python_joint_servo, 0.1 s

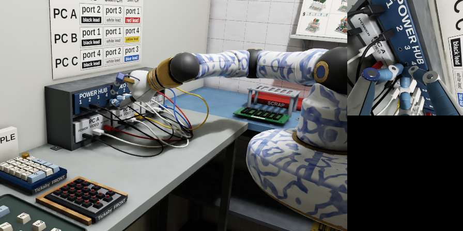R joints 42 96 89 128 -157 86 136, 616 127 129, 88 3 -47, 32 -77 55, 1, tips 0 -12 146, 0 0 144, -12 6 146. Torso joints 510. Base. Camera -35 862 383, 50 -82 -29, -84 -54 6
arm.servo_j([0.740, 1.674, 1.553, 2.227, -2.735, 1.492, 2.370])
arm.gripper.move(0.001)
arm.move_thumb(0.000, -0.012, 0.146)
arm.move_index(0.000, 0.000, 0.144)
arm.move_middle(-0.012, 0.006, 0.146)
torso.move(0.510)
base.move(0.000, 0.000, 0.000)

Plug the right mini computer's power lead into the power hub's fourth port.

arm.servo_j([0.735, 1.675, 1.550, 2.210, -2.739, 1.482, 2.367])
arm.gripper.move(0.000)
arm.move_thumb(-0.001, 0.000, 0.140)
arm.move_index(-0.003, -0.001, 0.142)
arm.move_middle(0.002, -0.007, 0.136)
